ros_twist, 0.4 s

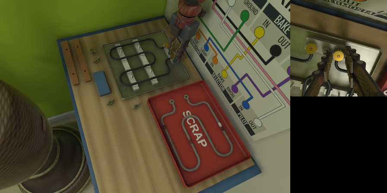R 776 121 63, 0 0 -100, 38 -92 0, 29. Camera 473 -305 651, 19 41 -89, 95 -30 7

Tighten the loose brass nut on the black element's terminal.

twist: {linear: {x: -0.001, y: -0.002, z: 0.039}, angular: {x: 0.00, y: -0.01, z: 0.06}}
gripper: {position: 0.030}
